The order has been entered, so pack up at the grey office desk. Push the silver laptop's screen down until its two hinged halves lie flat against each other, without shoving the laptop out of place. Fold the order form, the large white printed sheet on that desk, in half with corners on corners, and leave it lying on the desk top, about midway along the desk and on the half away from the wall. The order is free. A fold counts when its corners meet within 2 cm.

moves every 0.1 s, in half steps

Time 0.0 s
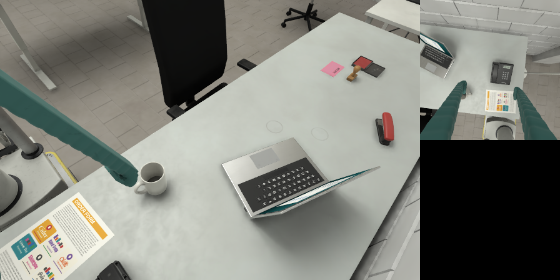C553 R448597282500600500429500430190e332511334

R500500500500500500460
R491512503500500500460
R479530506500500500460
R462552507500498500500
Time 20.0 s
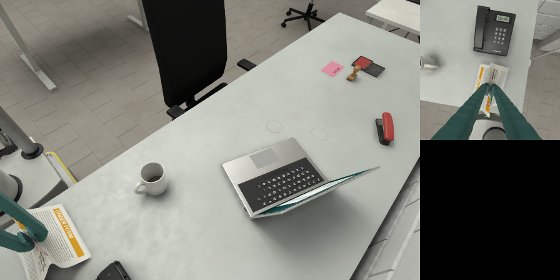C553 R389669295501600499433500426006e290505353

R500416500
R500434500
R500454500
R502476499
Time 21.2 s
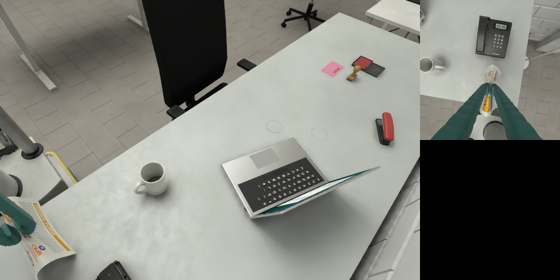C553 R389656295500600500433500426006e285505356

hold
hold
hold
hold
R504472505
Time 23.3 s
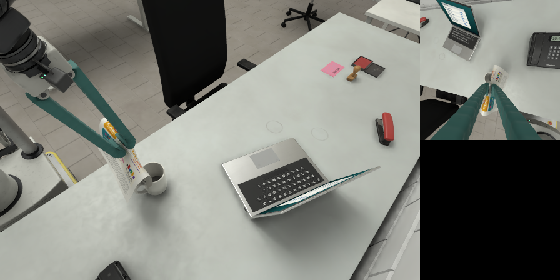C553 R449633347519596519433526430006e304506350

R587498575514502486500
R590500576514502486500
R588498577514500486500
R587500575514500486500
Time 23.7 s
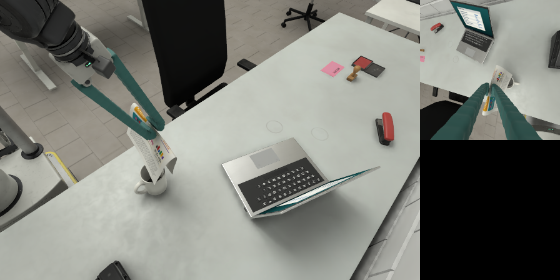C553 R465633360524594525435535433006e314507349

R587500575514502486500
R588500577514502486500
R588500577514502486500
R588502577516500486500
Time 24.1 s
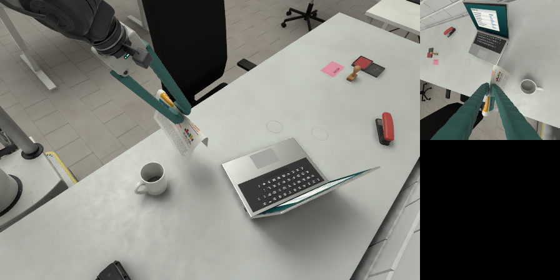C553 R485633378532589532437545437006e325508350

R587506575516500486500
R587512575515502484500
R586514577515502484500
R583518576515502484500
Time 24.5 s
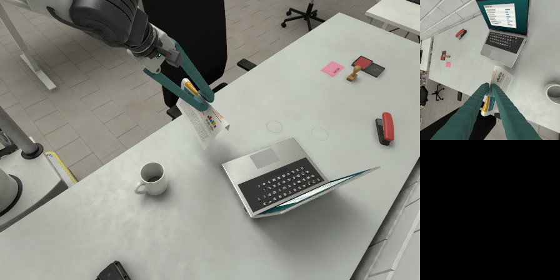C553 R501635392538584538440554441006e337511352

R583522576515500484500
R583526576517500483500
R583530576517502483500
R581534575517502481500
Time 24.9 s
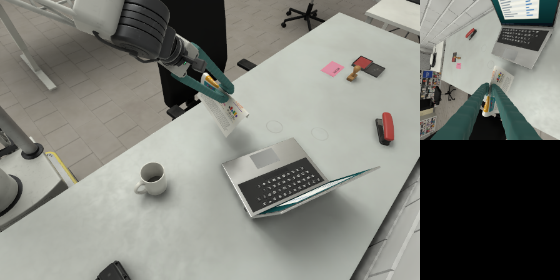C553 R520640409546576546446565447006e349515354

R578536574517500481500
R575542572518500480500
R576546574518502480500
R575548571518502480500
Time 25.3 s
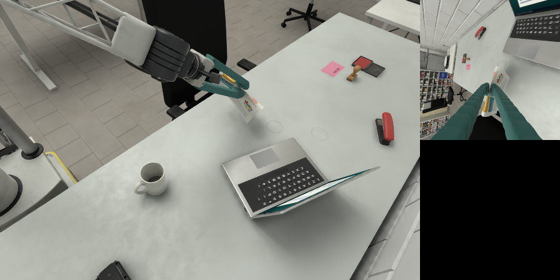C553 R536649425554565554454576455006e363521358

R573550571517500483500
R575550571518500480500
R575548572518502480500
R574550569518502480500
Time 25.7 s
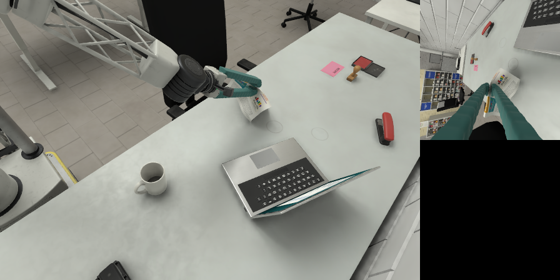C553 R551659440560552560462585464006e380529363

R572550569517502481500
R572550568517502481500
R569548566517502483500
R556544554515500484500
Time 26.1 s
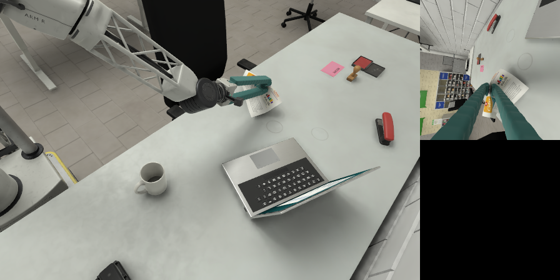C553 R566669454565540565471592473006e398542369

R542538540512500487500
R530536525511502490500
R523542521509502490500
R512546510507500491500
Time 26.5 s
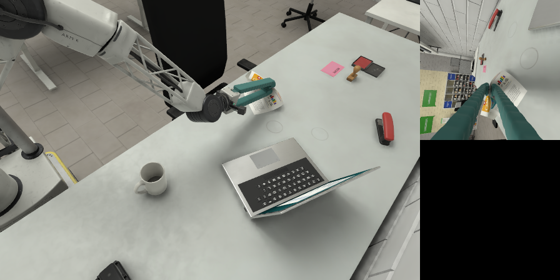C553 R572676460568531567478595478007e409552373

R503550503506500493500
R497550497506500493500
R495548498
R496534495503500497500
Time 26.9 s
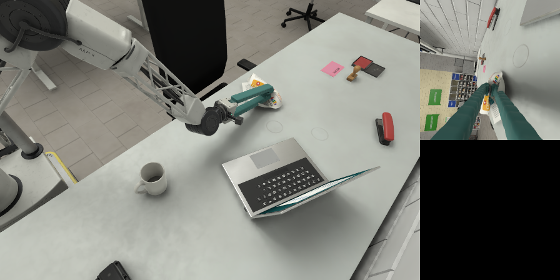C553 R572683459569526568482597482007e416558374

hold
hold
R498512501499500503500
hold
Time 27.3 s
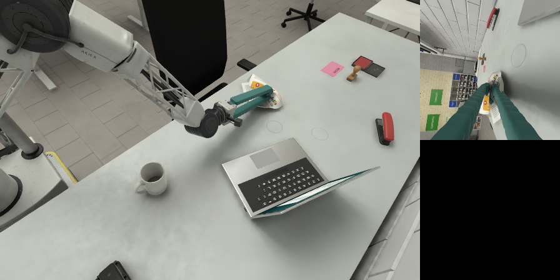C553 R571684459569525568482597482006e417559374

hold
R500510500
R499506498
R493488494499500503500
R488466490498500505500
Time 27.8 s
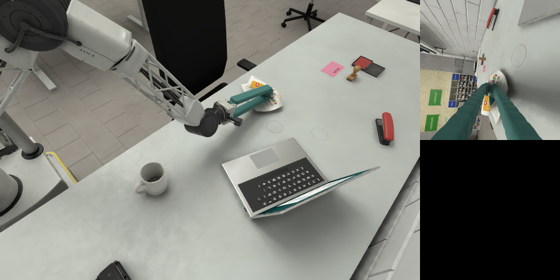C553 R571683459569526568481596482006e416558374

R484446485496500506500
R486440484494500507500
R487438488490500508500
R491436493487498511500
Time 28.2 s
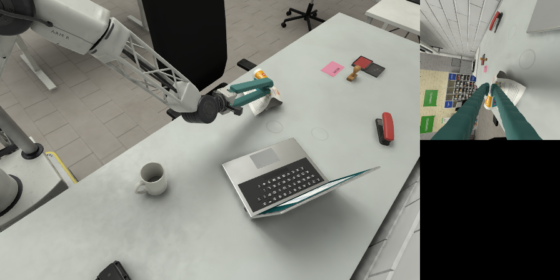C553 R568670456567533566477595477006e406549371

R494434496486500514500
R499438498485500516500
R500440500485500516500
R504448499485500516500
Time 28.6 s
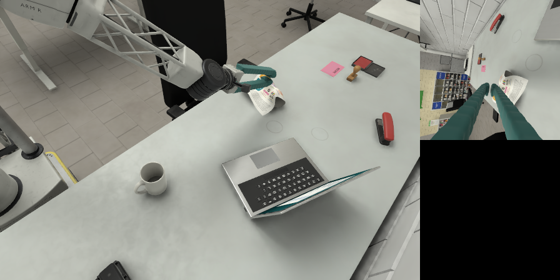C553 R568658456563546563467589468006e396540371

R501452502486500514500
R501456502487500511500
R500460500489502510500
R501474497492502507500
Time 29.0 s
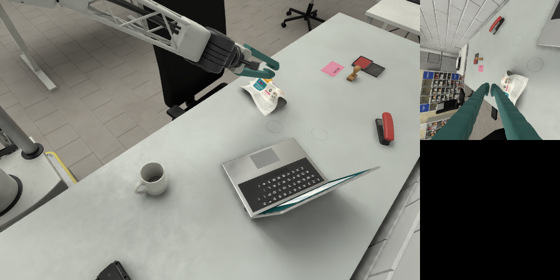C553 R568649456559556558460583461006e391537372

R500488500
hold
R498498501500500500500
hold
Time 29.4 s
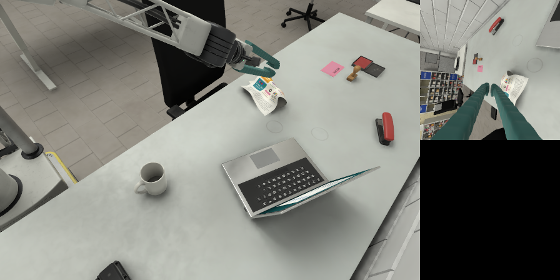C553 R568648456559557557459582460006e391537372

hold
R504508505496502506540
R506516511490504512540
R508524516487506517540
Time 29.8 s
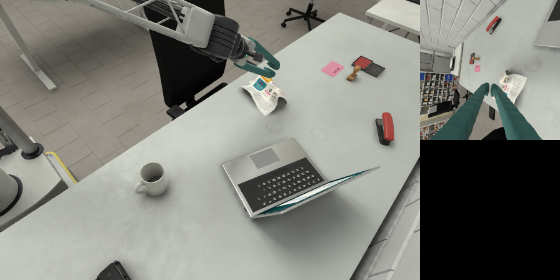C553 R569651458556563554454578457006e392538374

R511522517485508518540
R513524517484510521540
R513528519482510521540
R514532520479512525540
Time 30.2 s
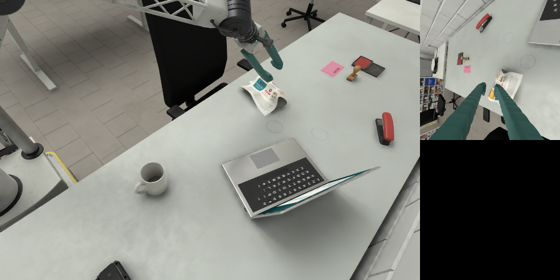C553 R572656461548577543440564452038e399545381

R516534520477512525540
R516534522479512525537
R516534520480512522500
R514532520482512521500
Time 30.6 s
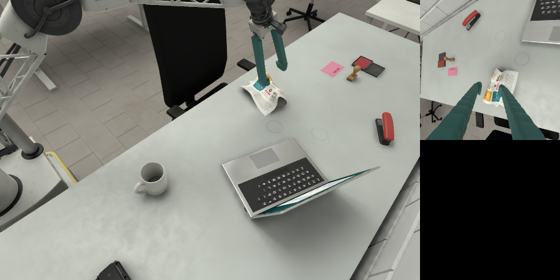C553 R575663466536590527426544450074e414561394

R513532517483510519500
R513538517487508516500
R512538515491506512500
R511540513493504509500
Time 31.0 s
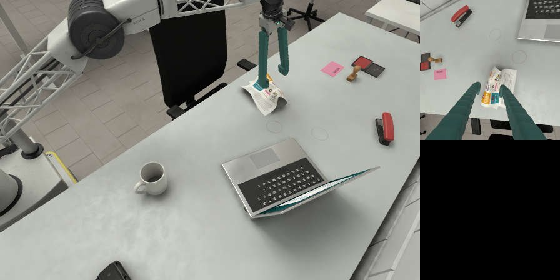C553 R578670468527595516419531451080e429584405

R510540511
R510542511
R511538507500500500500
R509536507
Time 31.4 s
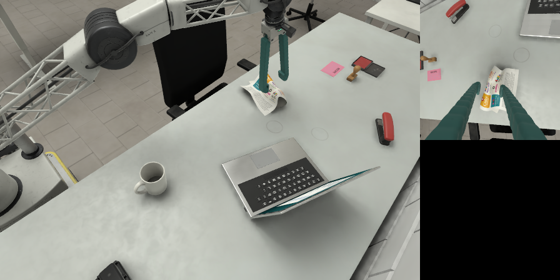C553 R579678470525596515418529451080e434594408

R510540509
R508536505
R505524502
R503508501
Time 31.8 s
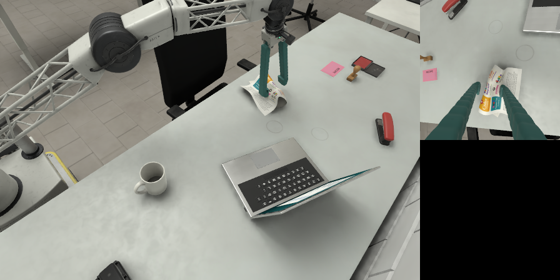C553 R581686471525596515418529451080e436598409

hold
R500496500500500500476
hold
hold
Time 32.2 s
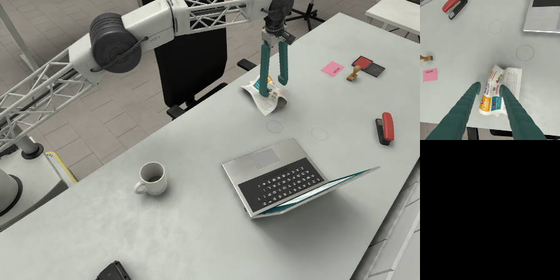C553 R581686472525596515418529451076e436598409

hold
hold
hold
R500498500502500499484
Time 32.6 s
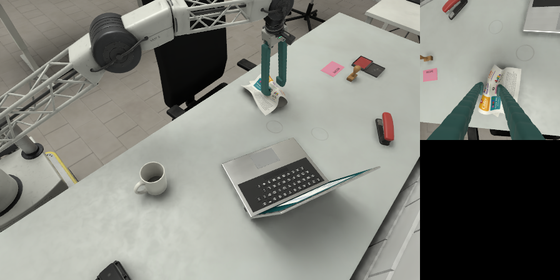C553 R582686472525596515418529451054e436598409

hold
R499498498
hold
hold
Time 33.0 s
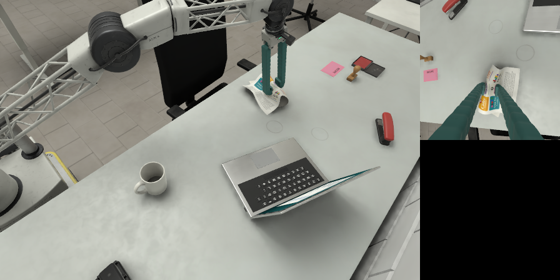C553 R582686471525596515418529451040e436597409

R498498501500500500486
hold
hold
hold
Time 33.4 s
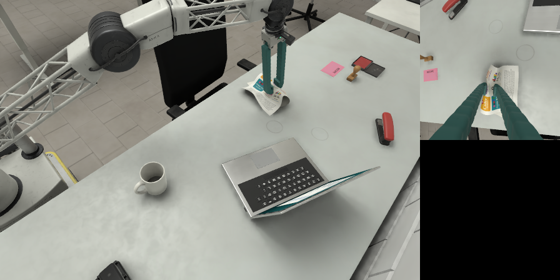C553 R581686472525596515418529451026e436597409

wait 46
R499498498500500500490
R499498498500500500490
R500498500500500500490
R500498500500500500490
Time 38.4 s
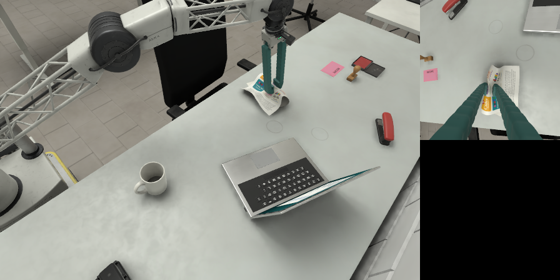C553 R582685471525596515418529451017e436597409

hold
hold
hold
R500500500500500500497
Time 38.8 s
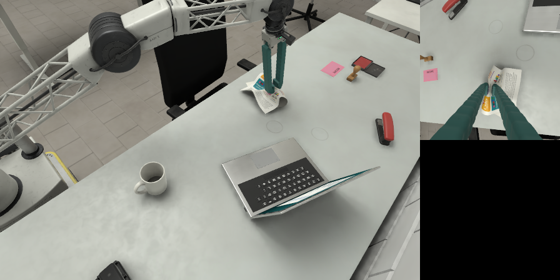C553 R582686471525596515418529451013e436598409

hold
hold
R497498499500500500494
R497498499500500500494
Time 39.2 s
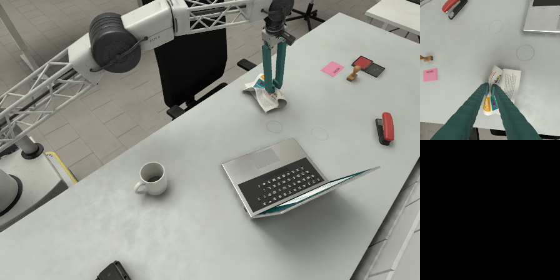C553 R582686471525596515418529451008e436598409

hold
R500498500
hold
hold
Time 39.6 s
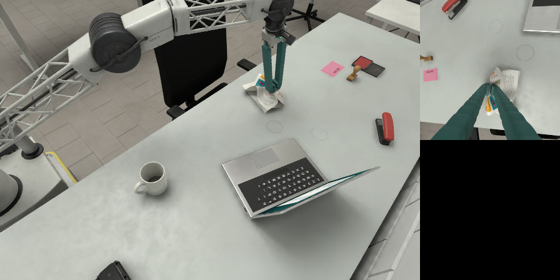C553 R581686472525596515418529451003e436598409

hold
hold
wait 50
R492478495
R483456489498500501500
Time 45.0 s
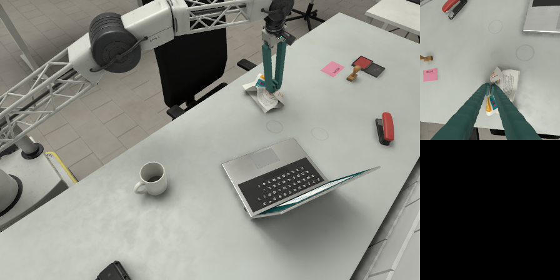C553 R581685471524596515418529451002e436597409

R477438485497498503500
R476440481
R475448479498496505500
R468442476496494506500
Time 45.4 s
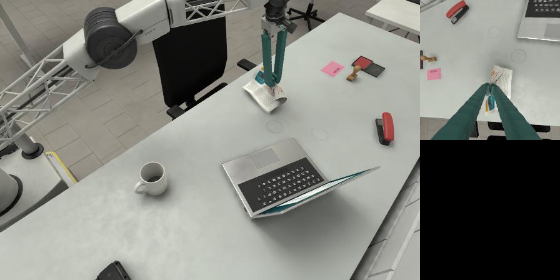C553 R577672468523596514418527449002e434593407

R464446471494490507500
R459448470494488507500
R457446465495484508500
R455450463495482508500
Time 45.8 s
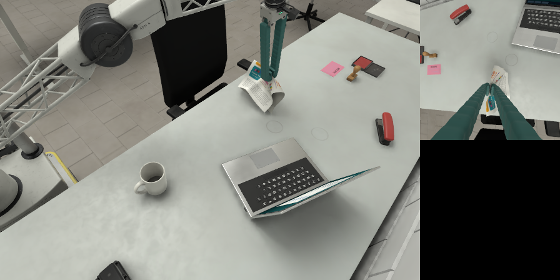C553 R569661462518598513422522442002e433590405

R454456461493482511500
R453452464493484509500
R466466470495486508500
R468472478496490506500
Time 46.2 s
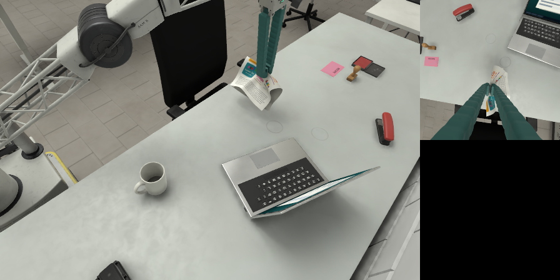C553 R562653456513599511428517433002e433590403

R482490485498494505500
hold
hold
hold
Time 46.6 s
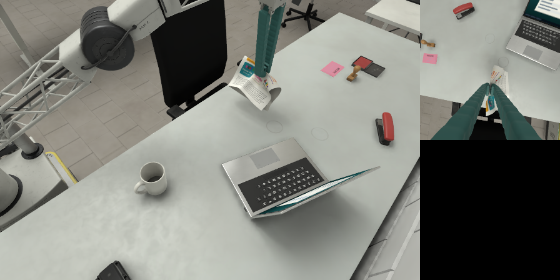C553 R559650454510599510430514430002e434591403

hold
hold
hold
R497498499
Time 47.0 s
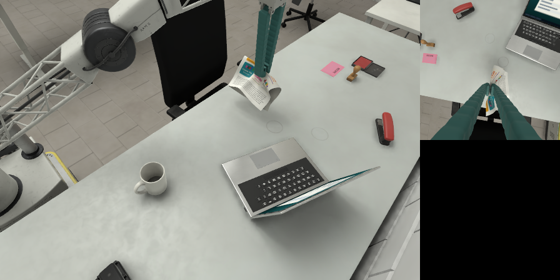C553 R559650454510599510430514430002e435592403

hold
R497498499
hold
hold
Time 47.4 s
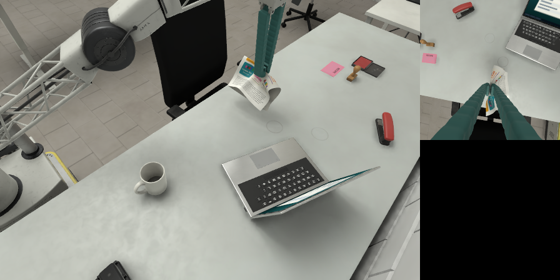C553 R558650453510599510430514430002e435592403

hold
hold
hold
R504498505503500497500
R510500509508500493500
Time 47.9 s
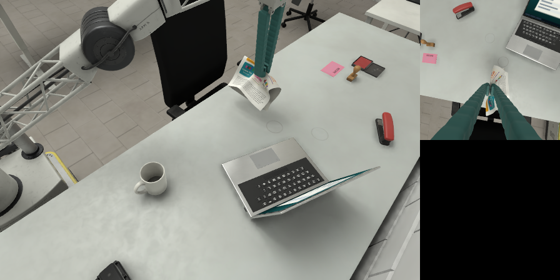C553 R559651454510599511430515430002e434590402

R512498510512500487500
R518500515517500481500
R520498520520500478500
R525498523525500474500
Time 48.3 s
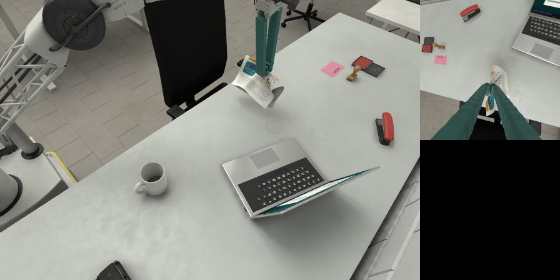C553 R562651457520596520432528432002e421570396

R530500525528500473500
R530498525530502470500
R531502527530502470500
R527500528530500470500
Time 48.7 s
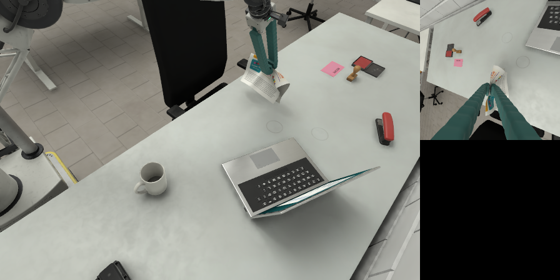C553 R568652463536585537439552440002e407553387

R529500526530500470500
R528500524528502471500
R527500520525502474500
R524502519522500479500
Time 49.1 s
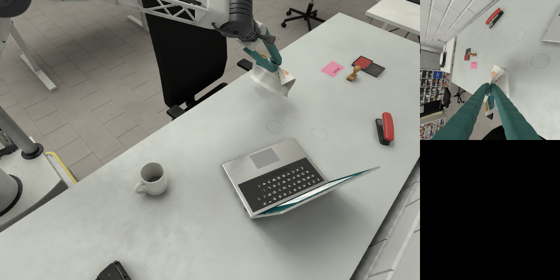C553 R574652469551568552451573452002e400546382

R521502516519500482500
R518500515517500483500
R516500513515500484500
R517502513515500484500
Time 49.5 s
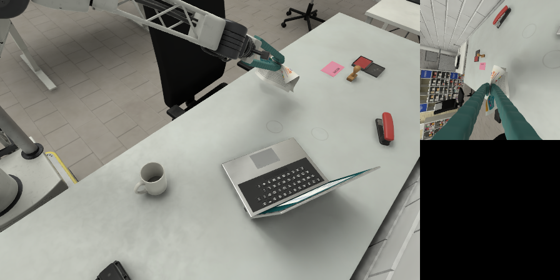C553 R578653472559555559461583461002e401546380

R516502513515500484500
R516502513515500484500
R516500513517500483500
R512508510517500483500
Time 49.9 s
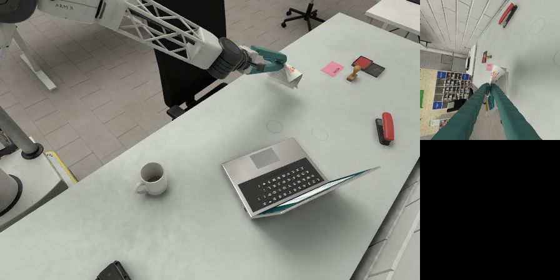C553 R581653475564542564470591470002e403548380

R509512507519500482500
R501516496517500483500
R484524480513500489500
R471530468506500493500
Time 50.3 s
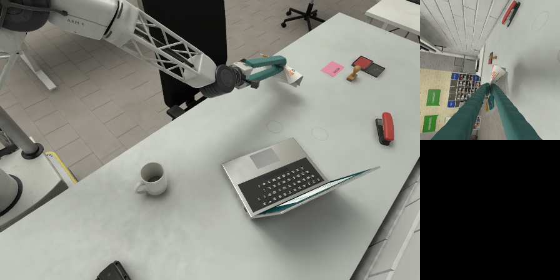C553 R581657474568528568480596480002e408552379

R466536466
R464536464502500499500
R464534466
R467532467
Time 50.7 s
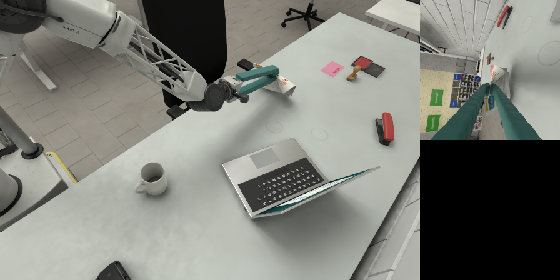C553 R574665467569526568481597482002e407551376

R467532467500498500500
R467532467
R469532469
R471530472
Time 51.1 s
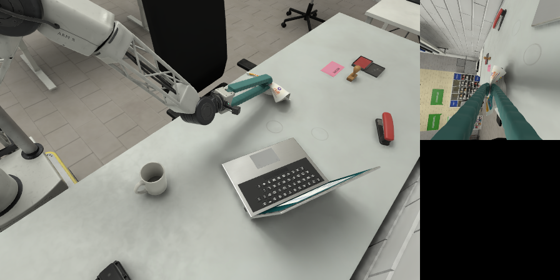C553 R567671460569526568482597482002e408551373

R471528472
R471530472
R472530470
R473530472
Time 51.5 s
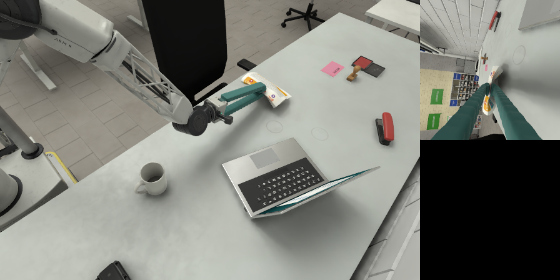C553 R562677455569525568482597482002e408551370

R473526474
R474524475
R474520475
R477518477
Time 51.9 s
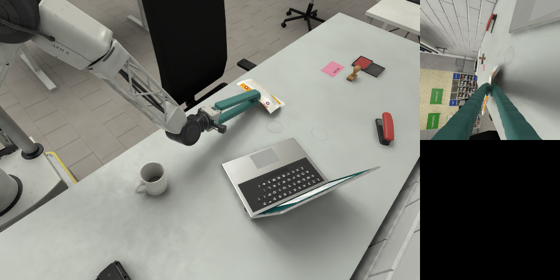C553 R556683449569526568482597482002e409551368

R479516478
R483512483
R490504491
hold
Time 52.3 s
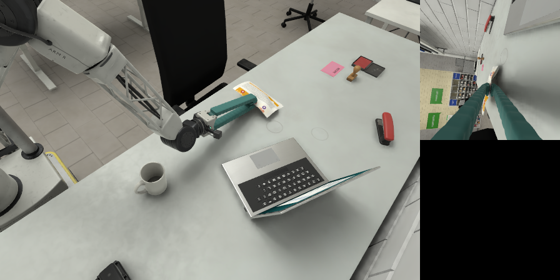C553 R552685446569526568482597482002e409551366

hold
hold
R501500502498500501513
R501502502498500501522
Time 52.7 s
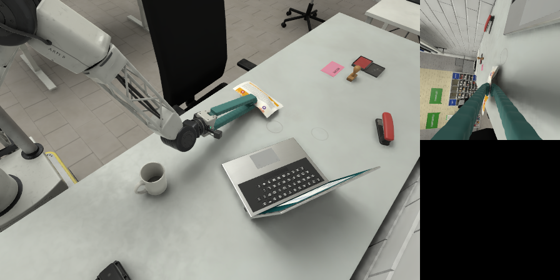C553 R552685446568526568481596481002e409551366

R501500504497500503500
R503500503496500506532
R503494503492500507500
R504492505491500510532
